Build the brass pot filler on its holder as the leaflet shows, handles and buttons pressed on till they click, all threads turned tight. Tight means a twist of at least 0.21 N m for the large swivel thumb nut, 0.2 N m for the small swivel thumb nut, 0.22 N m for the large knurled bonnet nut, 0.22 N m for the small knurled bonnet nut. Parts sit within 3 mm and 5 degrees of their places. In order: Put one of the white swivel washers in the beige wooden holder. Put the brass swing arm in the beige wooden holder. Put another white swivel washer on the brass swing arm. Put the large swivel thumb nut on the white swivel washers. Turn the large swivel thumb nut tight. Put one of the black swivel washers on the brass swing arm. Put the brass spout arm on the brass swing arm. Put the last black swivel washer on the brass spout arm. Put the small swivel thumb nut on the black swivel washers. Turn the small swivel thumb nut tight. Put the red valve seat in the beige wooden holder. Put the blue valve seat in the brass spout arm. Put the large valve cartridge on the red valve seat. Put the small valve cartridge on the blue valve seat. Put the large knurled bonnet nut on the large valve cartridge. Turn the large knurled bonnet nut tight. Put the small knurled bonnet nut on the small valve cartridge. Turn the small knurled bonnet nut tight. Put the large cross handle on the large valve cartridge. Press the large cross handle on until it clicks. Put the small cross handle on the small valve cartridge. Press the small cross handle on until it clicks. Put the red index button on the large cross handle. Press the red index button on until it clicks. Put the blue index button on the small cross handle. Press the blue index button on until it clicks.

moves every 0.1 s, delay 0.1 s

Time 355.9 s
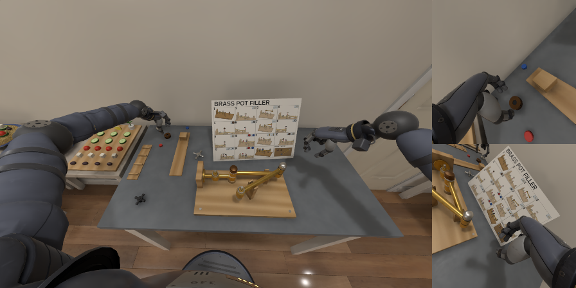C547 R593609335500600500442500582022t515529624i523566626m507565625r490540566l478539560e633573242 L427638403500600500475500403048t515485625i524422625m506421625r490460566l478461559e396564308

hold
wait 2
L500509499
L501519499
L501524499
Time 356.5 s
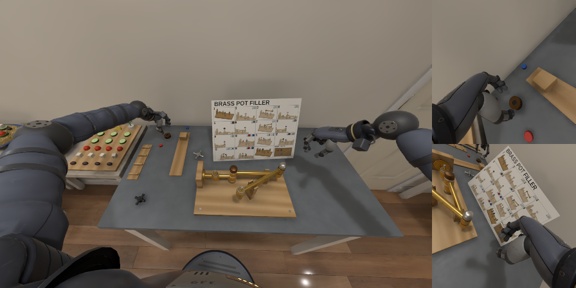C547 R593609335500600500442500582022t515529624i523566626m507565625r490540566l478539560e633573242 L427641403500600500475500403048t515485625i524422625m506421625r490460566l478461559e397566308

L501523501
L500519500
L500512500
L500505500
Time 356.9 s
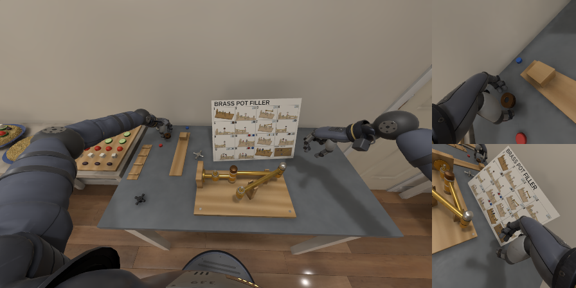C547 R593609335500600500442500582022t515529624i523566626m507565625r490540566l478539560e633573242 L427650403500600500475500403048t515485625i524422625m506421625r490460566l478461559e400571309

hold
hold
Lt500494500i500504500m500504500
Lt500493500i500505500
Li500505500m500505500
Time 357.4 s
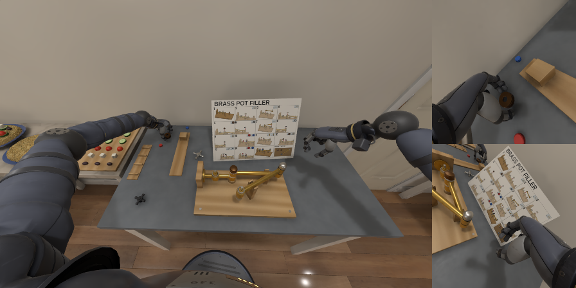C547 R593609335500600500442500582022t515529624i523566626m507565625r490540566l478539560e633573242 L427650403500600500475500403044t515482625i524424625m506423625r490460566l478461559e400571309

Lt500495500i500505500m500504500
Lt500496500i500505500m500504500
Lt500499500i500505500m500504500
Lt500501500i500500499m500504500
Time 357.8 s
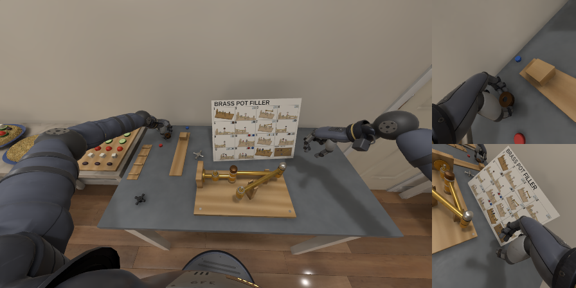C547 R593609335500600500442500582022t515529624i523566626m507565625r490540566l478539560e633573242 L427650403500600500475500403034t515478625i524429626m506428625r490460566l478461559e400571309

Lt500493498i499503499m500502499
Lt501484496i499506498m500504498r500500497l501500498
Lt501481495i499508499m500505498
Lt501487497i499507499m500505499l501499497
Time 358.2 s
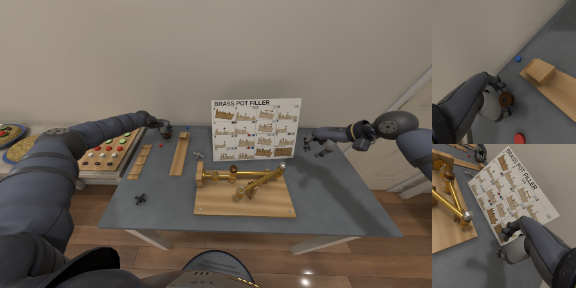C547 R593609335500600500442500582022t515529624i523566626m507565625r490540566l478539560e633573242 L427650403500600500475500403032t515476624i524429625m506428625r490460564l479461558e400571309

Lr500500497
Ll500500498
Lr500500497l500500498
hold
L500499500r500500497l500499498
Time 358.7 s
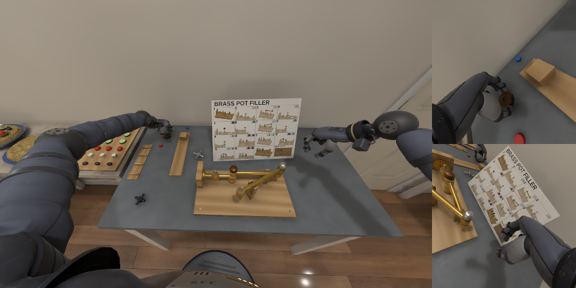C547 R593609335500600500442500582022t515529624i523566626m507565625r490540566l478539560e633573242 L427650403500600500475500403032t515476624i524429625m506428625r491460560l479460554e400571309

L500493500
L501487498e494488498
L505485490500501501500m500506498r499499498l500499498
L511486480t501487497i499508498
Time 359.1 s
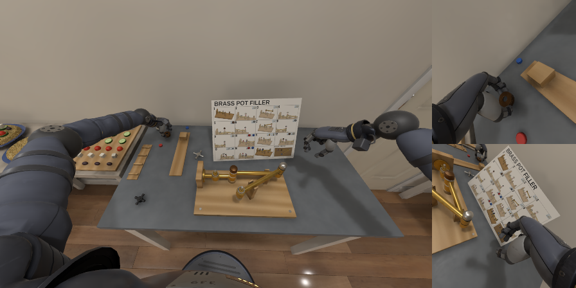C548 R593609335500600500442500582022t515529624i523566626m507565625r490540566l478539560e633573242 L428646401500600500474500403032t515476624i524429625m506428625r490460558l479459553e397567308

L518487468500501500500t501485497i499509498m500507498
L523488459t501483496i499510498m500508497r500498499
L527486455t501482496
L529484456499499499500
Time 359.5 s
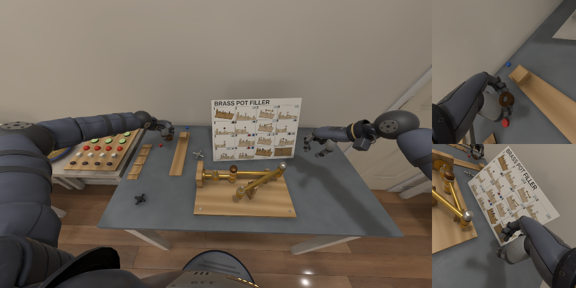C547 R593609335500600500442500582022t515529624i523566626m507565625r490540566l478539560e633573242 L437640385499600501474501404032t515476624i524429625m506429625r490458556l478458551e388560301

L530481458499497499500
L531479460499495500500
L532477462500494500500e498492498
L534476464500493500500
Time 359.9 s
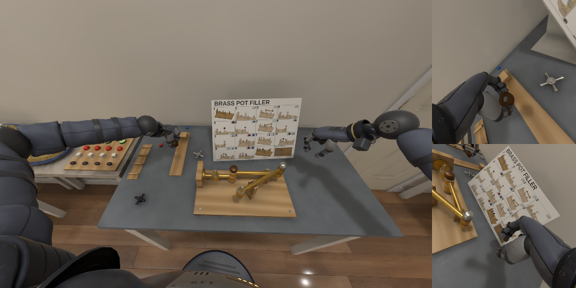C547 R593609335500600500442500582022t515529624i523566626m507565625r490540566l478539560e633573242 L451632367500600501480501402032t515476624i524429625m506429625r490457556l478458551e383558297

L536476465499491500500
L537477466499490500500
L539479468499490500500e522495521
L541482468499489500500e529494526
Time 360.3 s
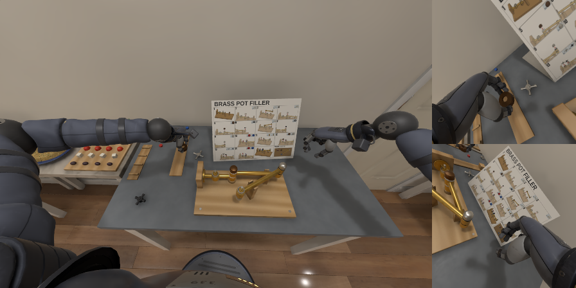C547 R593609335500600500442500582022t515529624i523566626m507565625r490540566l478539560e633573242 L466621352500600501494501400032t515476624i524429625m506429625r490457556l478458551e389556303

L543486468499488500500e538496530
L544490468499489500500e545498531
L544496468499489500500e551502530
L543502468499490500500
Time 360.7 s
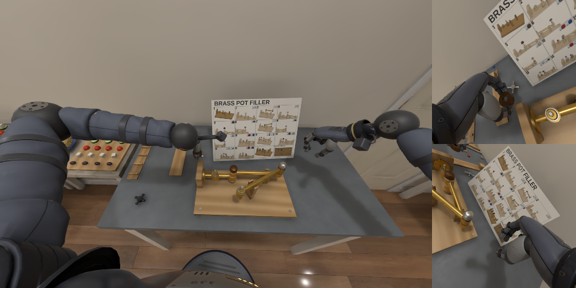C547 R593608335500600500442500582022t515529624i523566626m507565625r490540566l478539560e633573242 L485616338500600501512501401032t515476624i524429625m506429625r490457556l478458551e408554315

L537509472499491500500
L530514478500493500500
L519516486500496500500
L509514492
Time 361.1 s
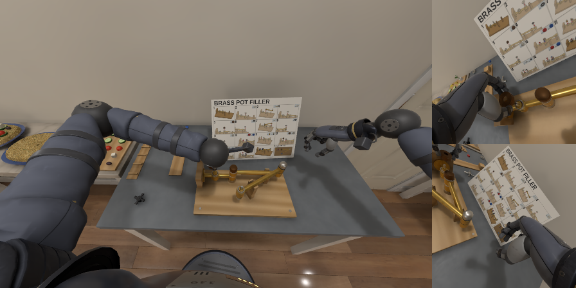C547 R593608335500600500442500582022t515529624i523566626m507565625r490540566l478539560e632573242 L498621328500600501522501402032t515476624i524429625m506429625r490457556l478458551e426560321

L503509497
L500504499
hold
L500500500
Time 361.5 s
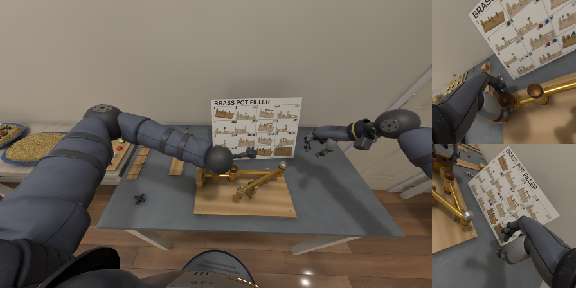C547 R593608335500600500442500582022t515529624i523566626m507565625r490540566l478539560e633573242 L499624327500600500522500402032t515476624i524429625m506429625r490457556l478458551e427562322

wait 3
L500501500
L500503500
L500506500
L500507500e502500500
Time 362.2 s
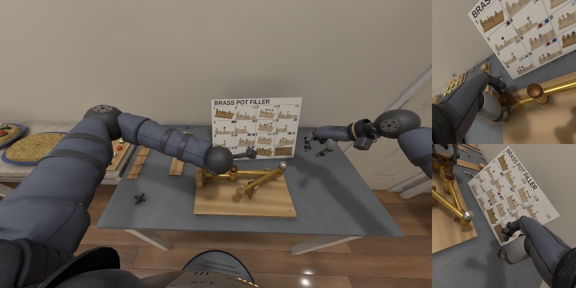C547 R593608335500600500442500582022t515529624i523566626m507565625r490540566l478539560e633573242 L499625327500600500522500402032t515476624i524429625m506429625r490457556l478458551e427563321

L500508500
L500508501
L499509500
L499508500
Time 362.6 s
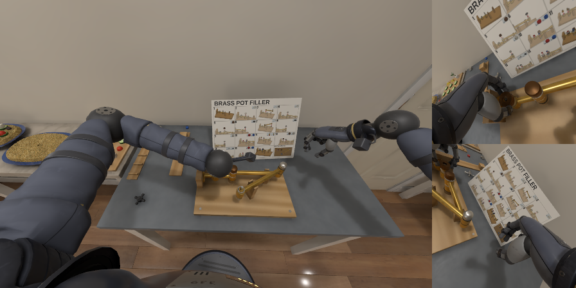C547 R593609335500600500442500582022t515528624i523566626m507565625r490540566l478539560e633573242 L499629328500600500522500402032t515476624i524429625m506429625r490457556l478458551e428565321

L500507500
L500506500
L500503499
hold
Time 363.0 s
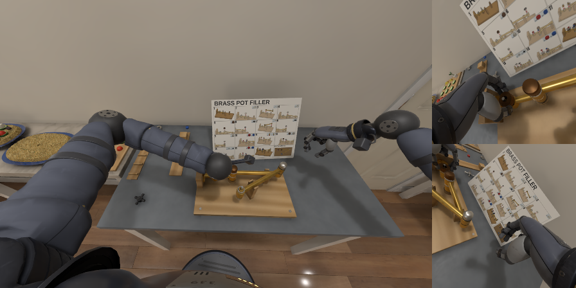C547 R593609335500600500442500582022t515529624i523566626m507565625r490540566l478539560e633573242 L499632328500600500522500402031t515476624i524430625m506429625r490457556l478458551e428566321

hold
L500501500t502483496
L499501500500503500500
L499501500500522500500t502485496i499509498m500507498
L499501500500543500500e462480492
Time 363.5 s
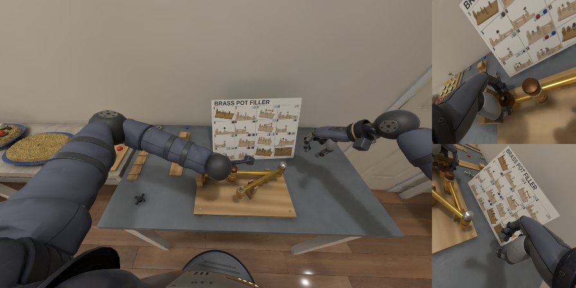C547 R593609335500600500442500582022t515529624i523566626m507565625r490540566l478539560e632573242 L499632328500600500516500401031t515476624i524430625m506429624r490457556l478458551e424565321

L499501500500553500500i499508498m500506498
L499501500499555500500t502483496i499508498e455478484
L499501500499555500500t501482495i499509498m500507498
L499501500500552500500e479471489
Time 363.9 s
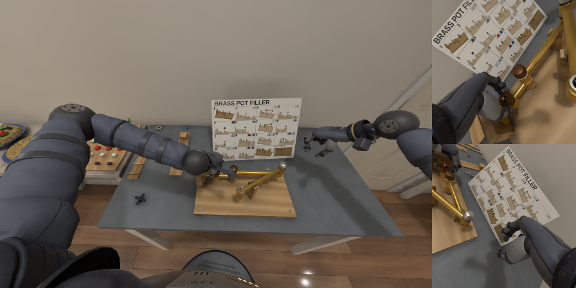C547 R593609335500600500442500582022t515529624i523566626m507565625r490540566l478539560e633573242 L499632328499600500442499418032t516476624i524429625m506429624r490457556l478458551e407555315

L500500500500538499500i499510498
L500500500500523499500
L500500500500516500500
L500500500500515500500
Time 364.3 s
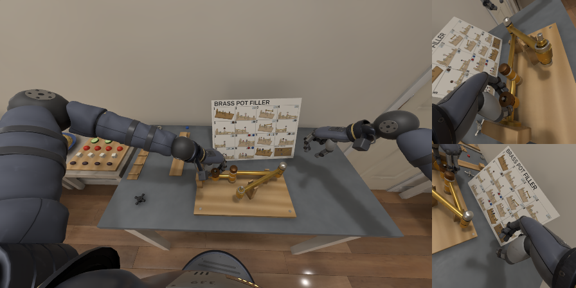C547 R593609335500600500442500582022t515529624i523566626m507565625r490540566l478539560e633573242 L498633328500600500410500457031t516476624i524430625m506429624r490457556l478458551e406546314

L500501500499515500500e514475503
L500501499499514500500e522469504
L501501498500514500500e529466504
L501500500500511500500t500491498i499505499m500504499e527474503
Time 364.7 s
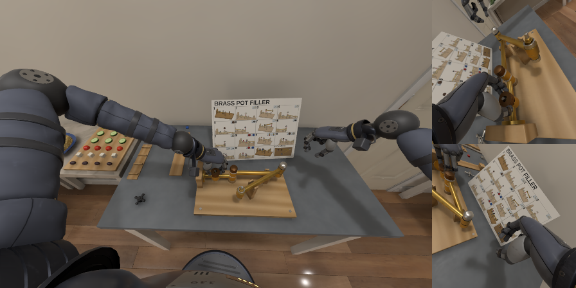C547 R593609335500600500442500582022t515529624i523566626m507565625r490540566l478539560e633573242 L498633327500600500403500477031t516476624i524430625m506429624r490457556l478458551e415533315

L500500501t501500500i500499500m500501500
Lt500501500i500498500m500498500
Lt500502500i500497500m500496500
Lt500503500i500496500m500496500
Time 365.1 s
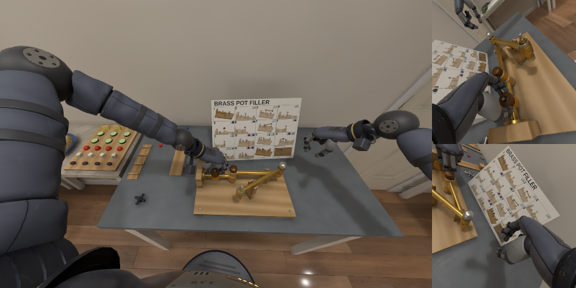C547 R593609335500600500442500582022t515529624i523566626m507565625r490540566l478539560e633573242 L498633328500600500401500484035t516478624i524428625m505428625r490457556l478458551e417530316

Lt500505500i500495500m500495500r500501502l500501501
Lt499504500m500498500r500503503l500502504
Lm501499500r500502506l500501503
Lm501500501r500501504l501501506
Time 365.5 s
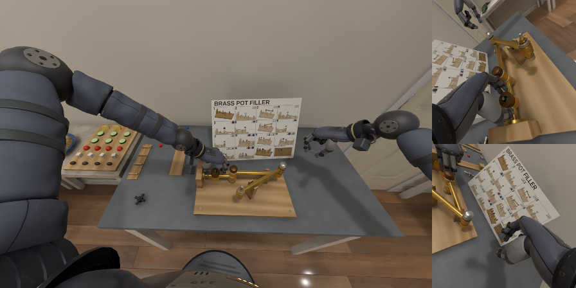C547 R593609335500600500442500582022t515529624i523566626m507565625r490540566l478539560e632573242 L498633328500600500401500484044t516483624i524423625m506423625r490460558l478460554e417530315

Lr500500503
L500496500r500500502l501501504
L500488500r500500502e490500496
L500483499500501499500r500500502e480507494
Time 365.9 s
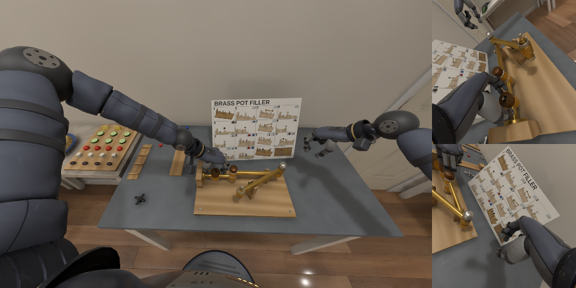C547 R593609335500600500442500582022t515529624i523566626m507565625r490540566l478539560e633573242 L498631328500600500401500484045t515483624i524423625m506423626r490460563l479461559e416530315

L498482497499503497500r500500502e471515492
L497485497498505495500r500500502e467524491
L496491496497507493500e469531491
L496495495497509492500
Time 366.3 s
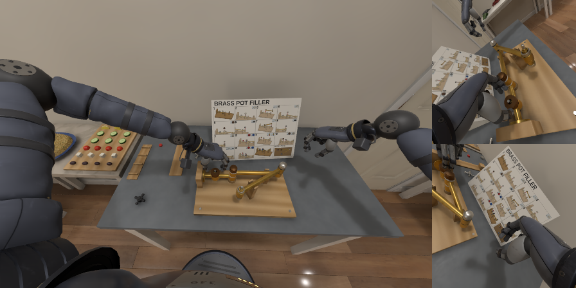C547 R593608335500600500442500582022t515528624i523566626m507565625r490540566l478539560e633573242 L498624327505600498401505490045t515483624i524423625m506423626r490460565l479461559e403539311

L496496494497509491500
L495498494497509490500
L495499494498509490500
L495499495498509490500
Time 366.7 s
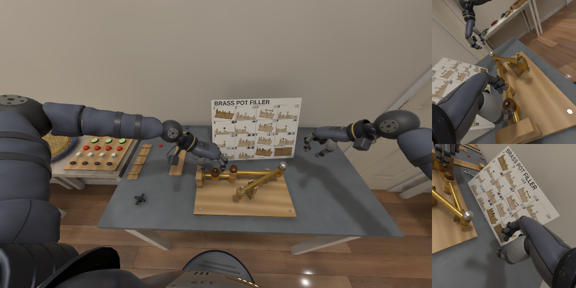C547 R593608335500600500442500582022t515528624i523566626m507565625r490540566l478539560e633573242 L496623324518598491402519503045t515483624i524423625m506423626r490460566l479461559e393554306

L496499496498508491500
L497499496499507493500
L498499497499505494500
L498500498499503496500
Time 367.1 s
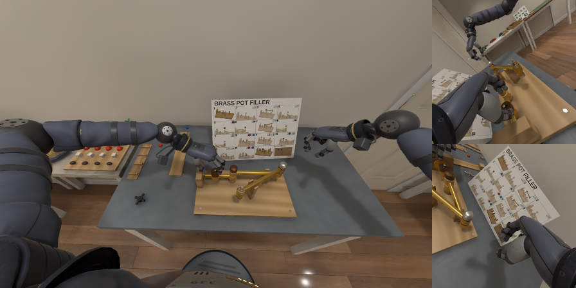C547 R593608335500600500442500582022t515529624i523566626m507565625r490540566l478539560e633573242 L495622322529595487406531513045t515483624i524423625m506423626r490460566l479461559e390562303

hold
hold
hold
Lt504498501i500496500m500499500
Lt529484498i501480499m500488502r500501505l500500502
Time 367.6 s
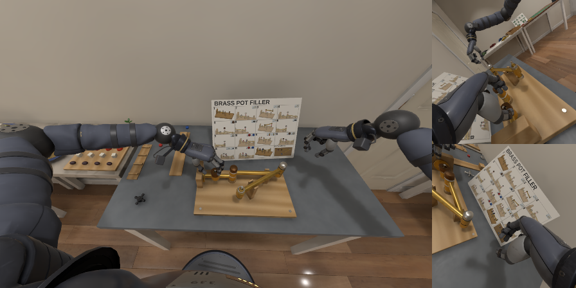C547 R593608335500600500442500582022t515529624i523566626m507565625r490540566l478539560e633573242 L495622322531594485407533514045t515483624i524423625m506423626r490460566l479461559e389563303

Lt549462486i502459491m500466502r498491534l500500514
Lt549442468i502446478m499438487r493450554l492479540
Lt521434456i501458477m498439476r493406533l483436537
Lt490445461i500478485r494404498l479422513
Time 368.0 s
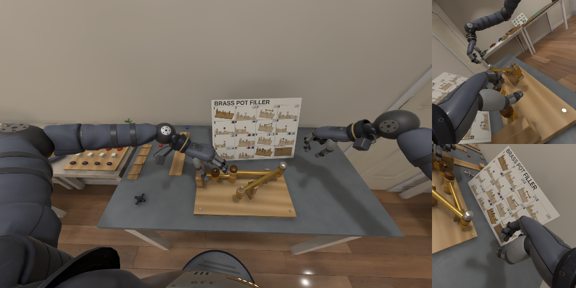C547 R593608335500600500442500582022t515529624i523566626m507565625r490540566l478539560e633573242 L495622322531594485407533514050t570439605i526374612m506375623r486436614l477454589e389563303

Lt483468476i500491492l487441491
Lt493490491i499500500m499497497r500480484l497481491
Lt499506504i494522517m499521515r500505503l500497497
Lt496521512i491554527m499569519r502549521l502520510
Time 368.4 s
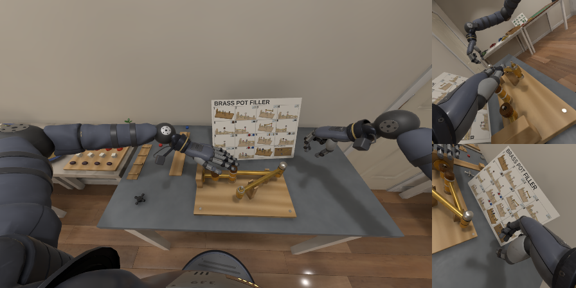C547 R593608335500600500442500582022t515529624i523566626m507565625r490540566l478539560e633573242 L495622322531594485407533514027t559398574i526361602m504350605r483357600l460385593e389563303

Lt484535513i492580521m501599487r506591501l511558504
Lt471544503i497570507m502582458r507590463l516573477
Lt471537495i500542497m502539455r505554451l513554461
Lt480524494i501515497r502515467l508519464
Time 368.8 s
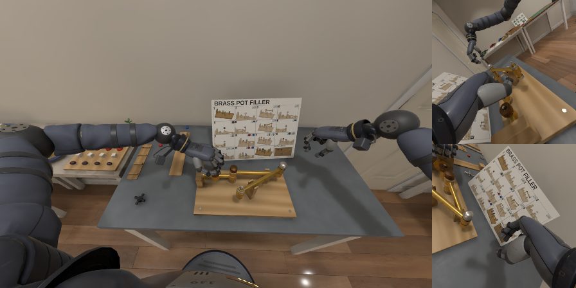C547 R593608335500600500442500582022t515529624i523566626m507565625r490540566l478539560e633573242 L495622322531594485407533514000t538437586i516443627m505453591r489455590l472454587e389563303

Lt489513498i500504499l504502485
Lt496503498i500502500m500501498r500500494l502500494
L500504499t498502499i501503499m501500496r500499495l500500497
L500510499t499501498
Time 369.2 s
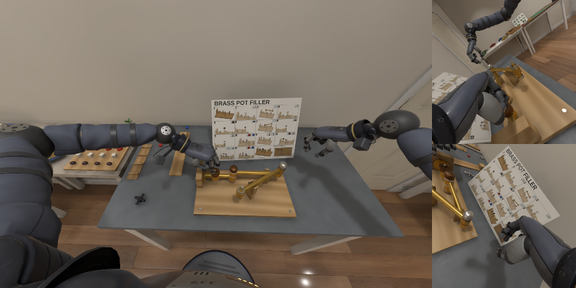C547 R593608335500600500442500582022t515529624i523566626m507565625r490540566l478539560e633573242 L495622322531594486407533514000t523455582i517451625m506457578r490460569l478462561e389563303

L500516500i500501500
L500520500t499500499e504508502
L500519500
L500514500t499500500
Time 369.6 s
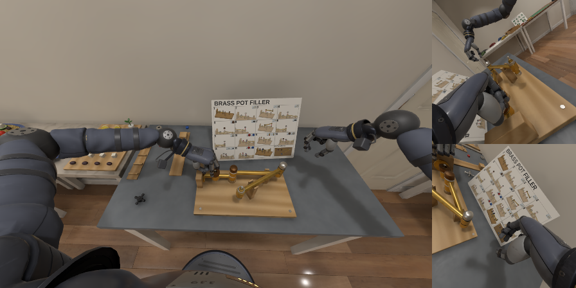C547 R593609335500600500442500582022t515529624i523566626m507565625r490540566l478539560e633573242 L495630321531594485407533514000t522456580i517452624m507456574r490460566l477461560e391567303

L495508505
L487503514
L488502519
L500503518
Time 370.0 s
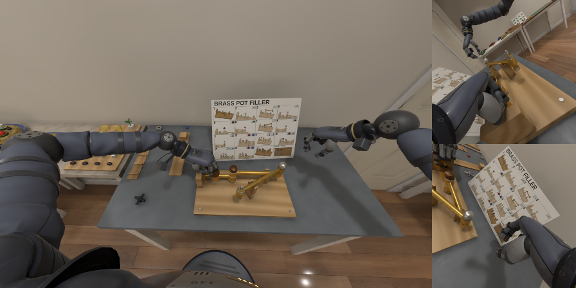C547 R593609335500600500442500582022t515529624i523566626m507565625r490540566l478539560e632573243 L492632325531594486407533514000t522454579i517452625m507456574r490460566l477461560e390569303

L508504517
L512504517t499503502
L516503516i499493503e516501512
L522502516
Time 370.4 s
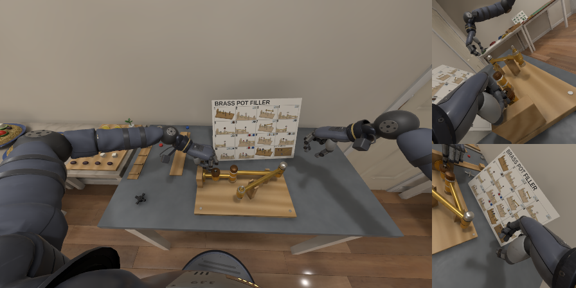C547 R593608335500600500442500582022t515529624i523566626m507565625r490540566l478539560e633573242 L495632332531594486407533514000t521456580i519462621m507456574r490460566l477461560e397569307

L527502506
L526501489t500499500i498492503
L512499482
L493499483i500499500
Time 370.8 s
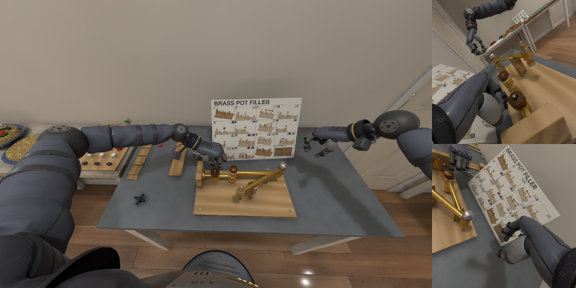C548 R593609335500600500442500582022t515529624i523566626m507565625r490540566l478539560e632573242 L504633331531594485407533515000t521457581i517451625m507456574r490460566l477461560e401570310

L485500486i500502499
L487500488i500502500
L487501486i502510497e487494492
L481500484i502512497
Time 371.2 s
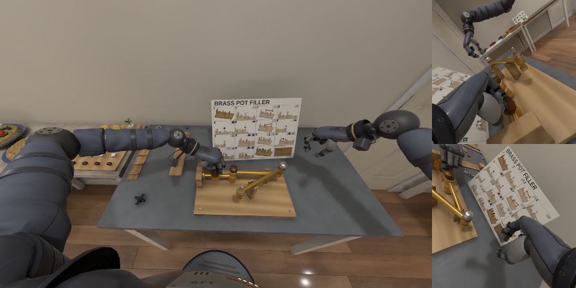C547 R593609335500600500442500582022t515529624i523566626m507565625r490540566l478539560e632573242 L500633326531594486407533514000t521456581i515442627m507456574r490460566l477461560e395569307

L475500492
L474501509i501506498
L486501518i499500500
L501504519i500499500
